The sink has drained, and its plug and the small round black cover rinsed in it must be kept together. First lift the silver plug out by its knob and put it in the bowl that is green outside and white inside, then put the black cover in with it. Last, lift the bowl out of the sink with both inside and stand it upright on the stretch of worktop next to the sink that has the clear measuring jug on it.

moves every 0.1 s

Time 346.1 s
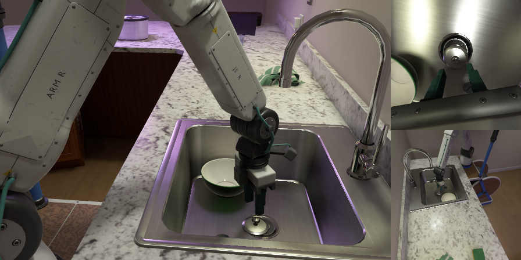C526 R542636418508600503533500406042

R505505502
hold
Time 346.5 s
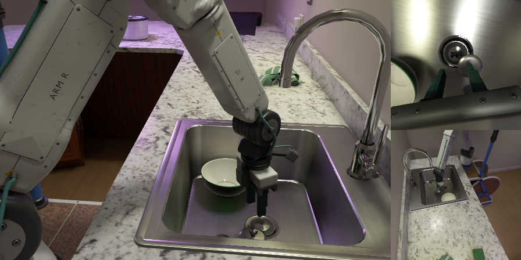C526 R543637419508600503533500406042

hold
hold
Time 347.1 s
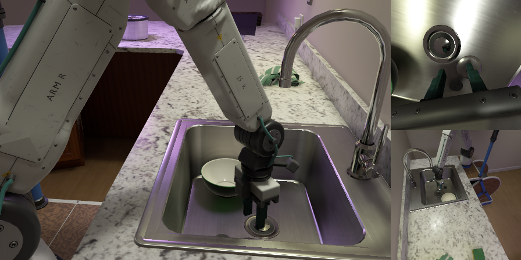C526 R540639408502600501542500409042

R494516481499495503500
R497519490499497502500
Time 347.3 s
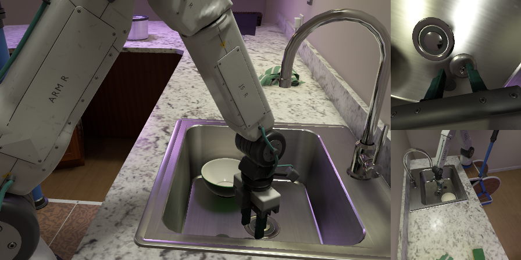C526 R538643404500600501545500411042

R499518495
R500513498
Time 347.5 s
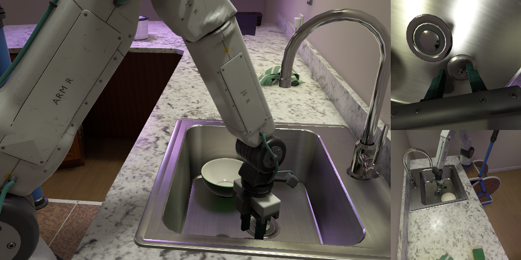C526 R538645404500600500546500411042

R499510500
hold
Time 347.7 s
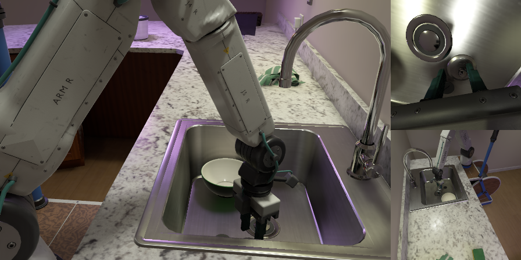C526 R538646404500600499546499411042

hold
R499504498
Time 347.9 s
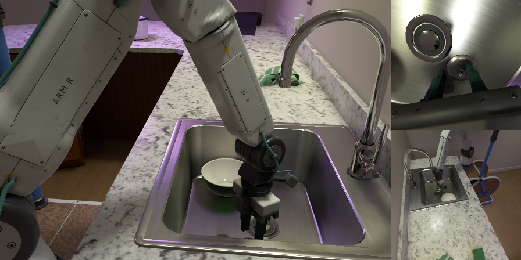C526 R538646404500600499546499411042

R498499496
R497499493
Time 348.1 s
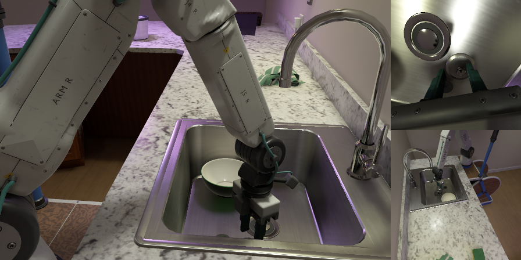C526 R538645402500600499546500411042

R498501492
R498506493
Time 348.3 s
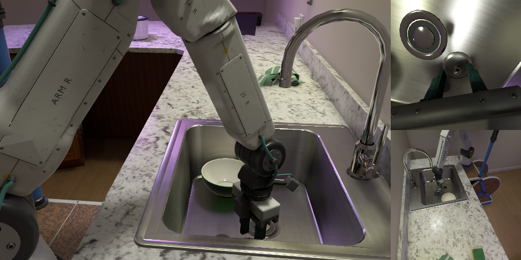C526 R538646400500600500546500411042

R498509496
R499506498
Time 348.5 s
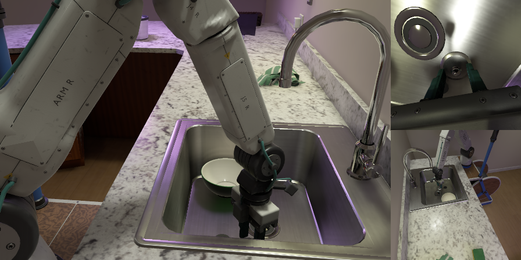C526 R537648400500600500546500411042

hold
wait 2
R500500500500500500460
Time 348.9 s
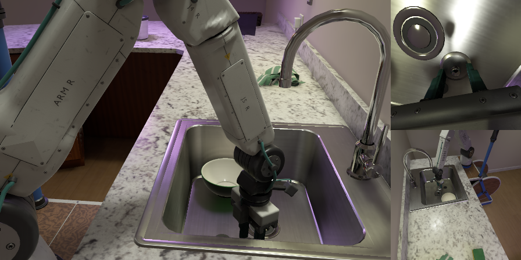C526 R537648400500600500546500411042

R500500500500500500460
R500500500500500500460
hold
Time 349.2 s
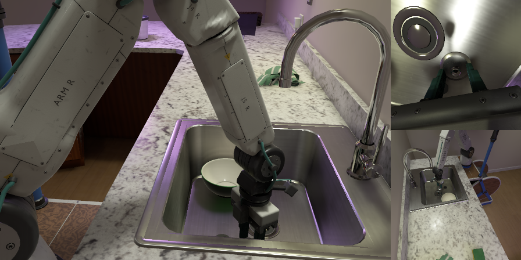C526 R537648400500600500546500411042

R500499500500500500463
hold
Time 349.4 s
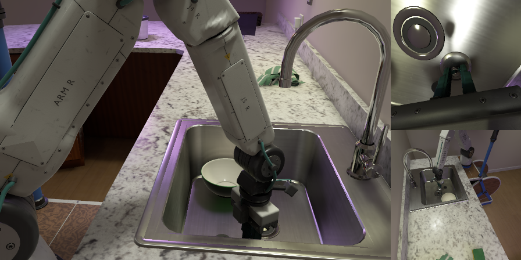C526 R537648400500600500546500411020

R500494503
R499484507500499500500
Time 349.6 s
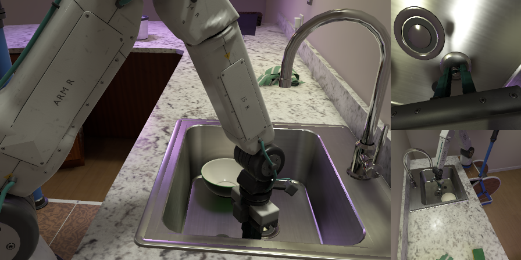C526 R537647400500600500546500411019

R496475516500498500500
R492470527500497500500
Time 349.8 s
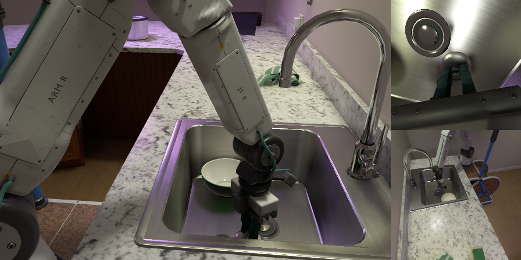C526 R536642403500600500547500412019

R489469536500496500500
R488471541500495500500
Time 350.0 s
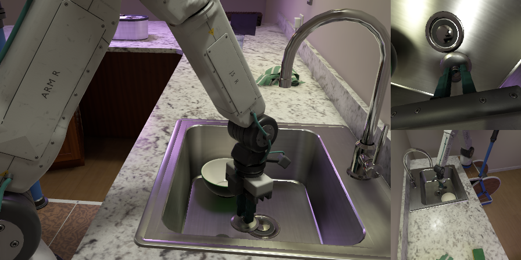C526 R534635411500600500550500413019

R490476544501494500500
R491480546501494501500
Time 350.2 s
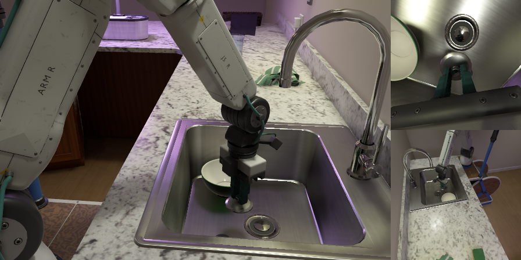C526 R532629421500600500554500416019

R493485548500494501500
R495492550500493500500
